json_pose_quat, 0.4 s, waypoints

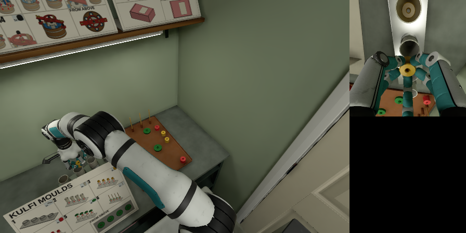R 686 282 134, 0 0 -100, 73 -68 0, 26, tips 0 -21 147, 20 -7 146, 12 17 146, -12 17 146, -21 -7 146. Base. Camera 11 142 912, 59 -42 -69, -57 -82 0
{"arm": {"position": [0.686, 0.282, 0.134], "rotation": [0.001, 0.918, 0.397, -0.002], "gripper": 0.026, "thumb": [0.000, -0.021, 0.147], "index": [0.020, -0.007, 0.146], "middle": [0.012, 0.017, 0.146], "ring": [-0.012, 0.017, 0.146], "little": [-0.021, -0.007, 0.146]}, "base": [0.000, 0.000, 0.000]}

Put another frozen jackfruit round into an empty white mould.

{"arm": {"position": [0.687, 0.304, 0.132], "rotation": [0.000, 0.916, 0.401, 0.000], "gripper": 0.011, "thumb": [0.000, -0.016, 0.144], "index": [0.016, -0.005, 0.144], "middle": [0.010, 0.012, 0.144], "ring": [-0.009, 0.011, 0.143], "little": [-0.015, -0.005, 0.144]}}
